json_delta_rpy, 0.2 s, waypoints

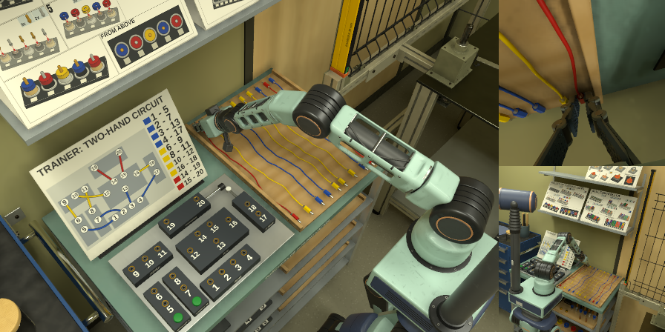R 832 49 31, 71 -5 -70, 7 100 -1, 13. Base. Camera -25 697 1208, 42 -44 -80, -71 -71 1

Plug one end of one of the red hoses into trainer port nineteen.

{"arm": {"position": {"x": -12.6, "y": -3.6, "z": 46.3}, "rotation": {"roll": 0.0, "pitch": -0.1, "yaw": 0.3}, "grip": 0.00}, "base": {"forward": 0.0, "left": 0.3, "turn_left": 0.0}}
